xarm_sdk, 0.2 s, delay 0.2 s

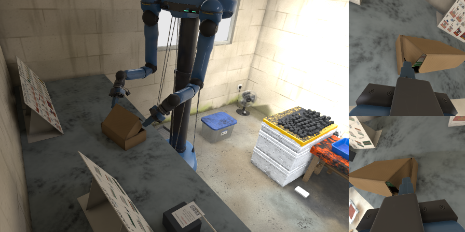R 536 -192 981, 69 25 -68, 4 -95 -31, 0. L 586 87 977, 47 -55 -69, -49 -81 31, 0. Base. Camera 1529 714 1739, -77 -36 -52, -47 88 8
right.set_servo_cartesian([536.4, -192.0, 981.1, -155.2, -41.8, -14.9])
right.set_gripper_position(0)
left.set_servo_cartesian([586.2, 86.5, 976.9, 156.0, -40.5, -15.1])
left.set_gripper_position(0)
base.move(0.0, 0.0, 0.0)

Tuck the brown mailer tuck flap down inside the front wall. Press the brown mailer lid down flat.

right.set_servo_cartesian([588.6, -182.1, 1014.0, -158.4, -18.5, -14.5])
left.set_servo_cartesian([524.6, 79.6, 1009.4, 160.3, -32.0, -15.3])
left.set_gripper_position(2)
base.move(0.2, 0.0, 0.0)
